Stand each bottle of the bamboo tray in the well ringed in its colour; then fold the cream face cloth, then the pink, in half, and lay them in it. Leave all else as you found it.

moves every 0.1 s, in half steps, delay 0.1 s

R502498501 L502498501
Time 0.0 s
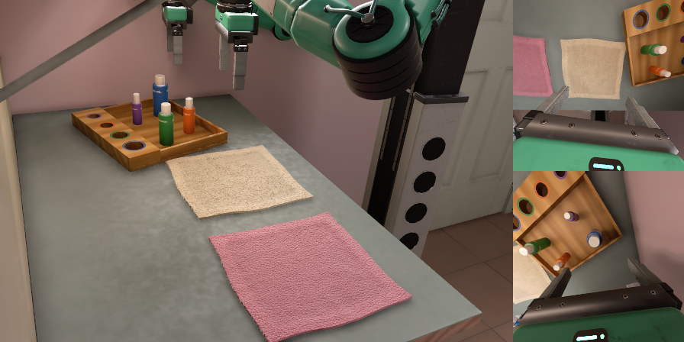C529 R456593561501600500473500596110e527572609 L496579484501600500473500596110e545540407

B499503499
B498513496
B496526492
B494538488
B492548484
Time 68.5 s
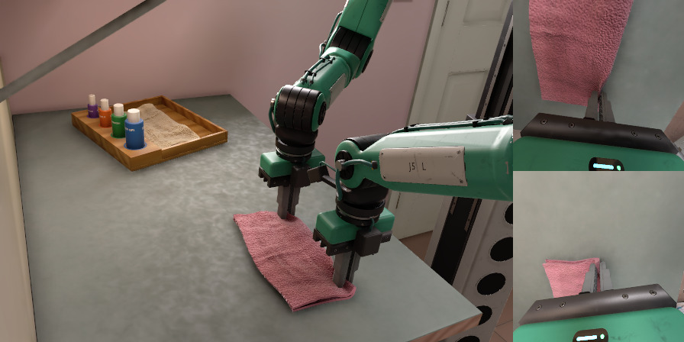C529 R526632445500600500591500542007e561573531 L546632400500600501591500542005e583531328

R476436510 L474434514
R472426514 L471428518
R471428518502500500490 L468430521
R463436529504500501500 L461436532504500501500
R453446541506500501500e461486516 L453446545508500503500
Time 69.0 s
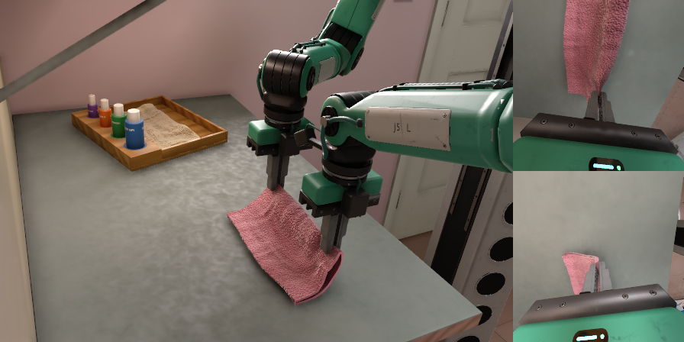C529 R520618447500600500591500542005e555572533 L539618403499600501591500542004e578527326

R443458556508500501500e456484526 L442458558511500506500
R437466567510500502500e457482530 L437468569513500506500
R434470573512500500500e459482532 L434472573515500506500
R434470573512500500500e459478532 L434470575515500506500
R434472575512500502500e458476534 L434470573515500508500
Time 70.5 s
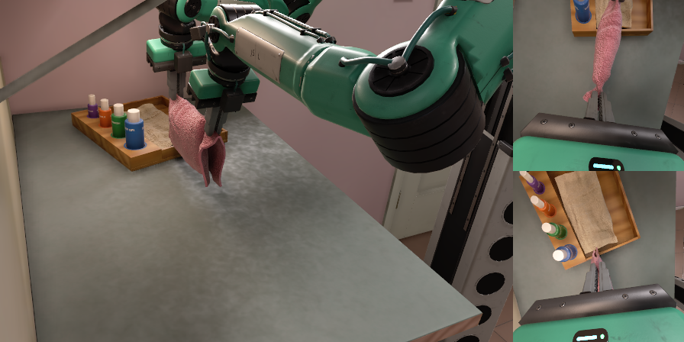C529 R466596499495597525587492548004e526553559 L489596458483593531587500549004e542541361

R418494572508486503500 L438494584511486508500
R418492572508486503500 L438494584509486507500
R422494571508486501500 L438494584507486505500
R425498567506488501500 L441498578505486505500
R428502562502490502500 L442502572504488503500
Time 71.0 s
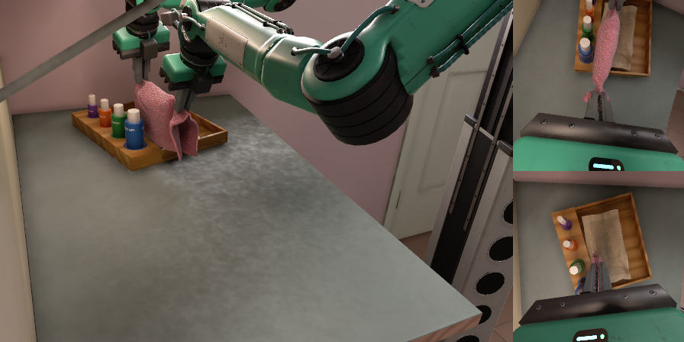C529 R442596520489594531580490559004e518543565 L470595482473589536580499561004e533544382

R429506556500492502500 L436508561
R430510548e466468483 L432512548
R441516541 L441518541
R458520538 L458522538
R490526537 L491526535
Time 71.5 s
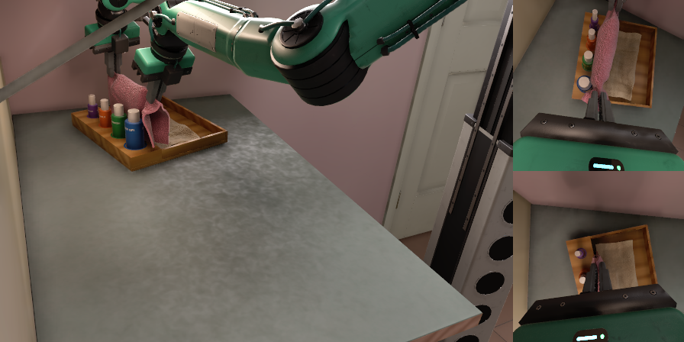C529 R423599535488594531577489563004e511536563 L453598499471588536576499565004e526542404

R521530536 L521532534
R541534537 L539536534
R545534535 L543534535e514514528
R545536535 L545536533e514514526
R545536533 L545536533e516516529
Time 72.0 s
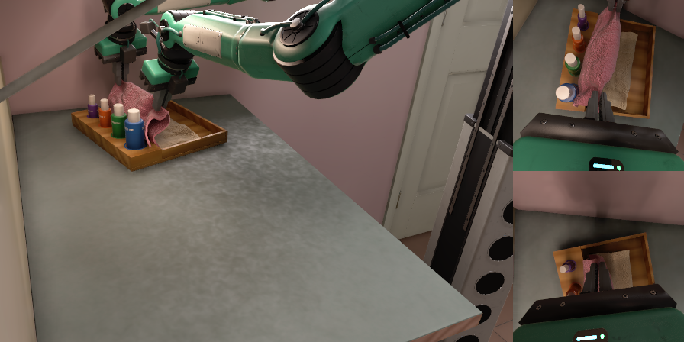C529 R427607545487594531577490563004e516539569 L457607509470588536576499565004e528544414

R543538533 L545538533e519518531
R541540533 L542542531e519518533
R540546528 L538546530e519516535
R536546526 L536546528
R531540523 L531540521
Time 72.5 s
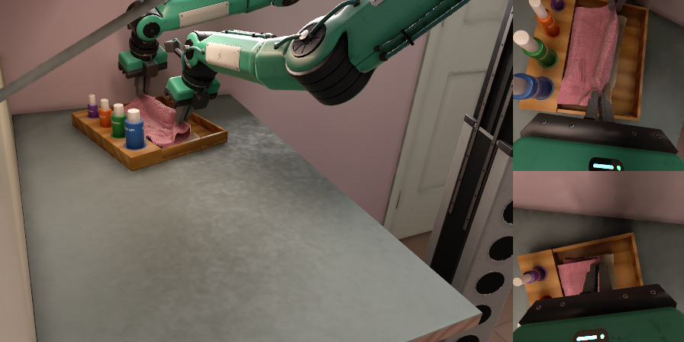C529 R437619554487594531577490563004e525543577 L467618518471588536576499565004e533549421

R526532518 L528532516
R517516511 L517516509
hold
L502498498
hold
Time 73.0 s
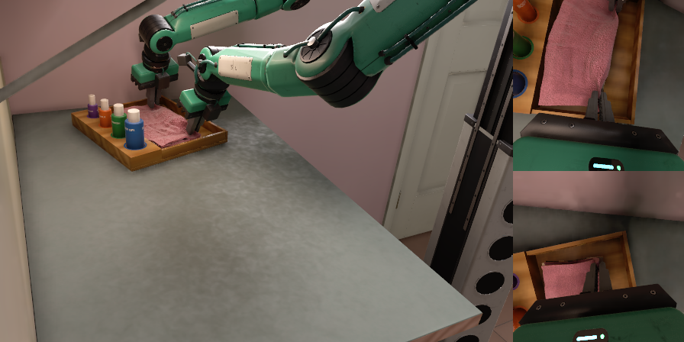C529 R442626559487594531577490563004e530545580 L473625522470588536576499565004e536551425

hold
R502498498
R503498496
R503498494 L503498496
hold
L501498496
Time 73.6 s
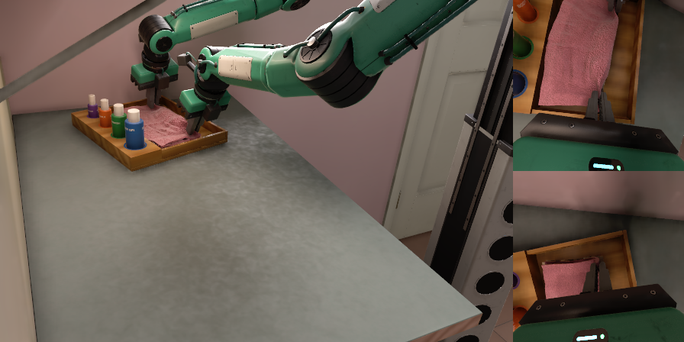C529 R442626558487594531577490563004e530545580 L473625522470588536576499565004e536551425

hold
hold
hold
R510498504500500500510 L510498504500500500510
R517496511500500500526 L517496511500500500526
R520490515 L522490516
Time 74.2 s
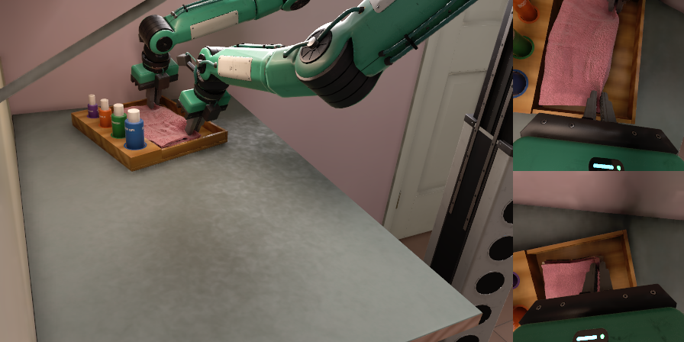C529 R442626558487594531577490563005e530546580 L472625522470588536576499565008e537551425

R520478515500500500511 L520480513500500502511
R513454506e502482525 L511454506
R501430496500500500517e491476521 L501432496500500500517
R480418483e477478505 L483420481
R468422473500500500516e466482487 L471422467500500500516
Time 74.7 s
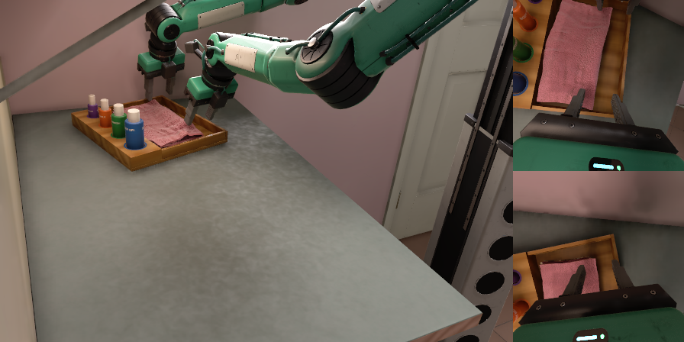C529 R446617561487594531577490563059e532542587 L476616525470588536576500565059e536551423

R459424465e457482475 L463424462
R461432468502500500505e458482473 L463432462500500500505
R472450473 L474450472
R484468483 L485468481
R495484493 L495484493
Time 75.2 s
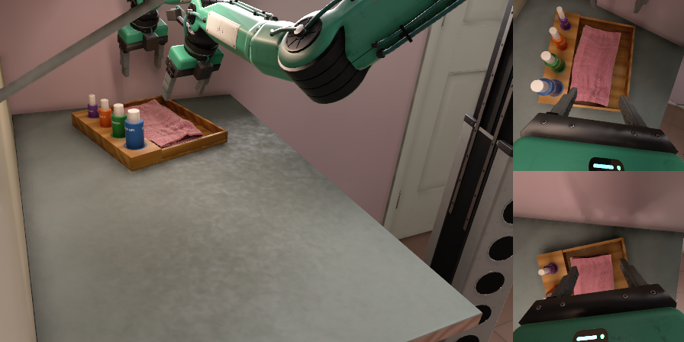C529 R436600554487594531577490563080e524538583 L467599516470588536576499565080e529545414

R500492498
L502498498
hold
hold
hold
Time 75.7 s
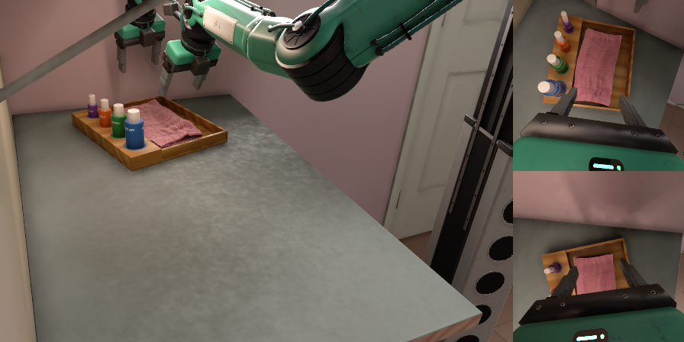C529 R435598553487594531577490563080e523537582 L466597515470588536576500565080e528545414

hold
L503498496
hold
hold
hold
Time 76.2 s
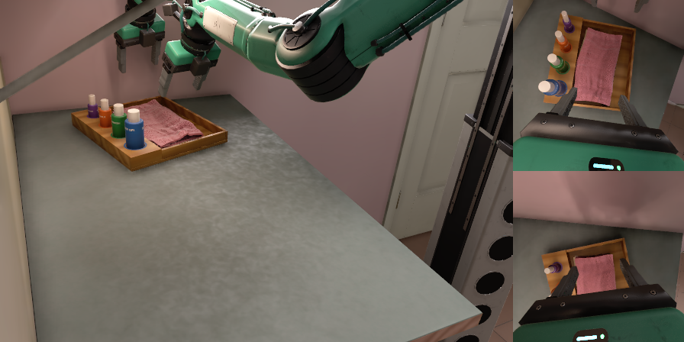C529 R435598553487594531577490563080e523537582 L466597515470588536576500565080e528545413

done
